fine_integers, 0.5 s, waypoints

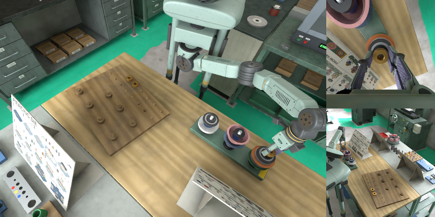R 641 475 171, 0 0 -100, -64 77 0, 38. Base. Camera 1059 138 835, -54 -17 -82, -37 93 5
64129,47527,17150,10693,-29498,-4,3840,0,0,0

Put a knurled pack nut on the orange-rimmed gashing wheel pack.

64121,47534,17150,10530,-29559,1,4859,-8,-10,-2
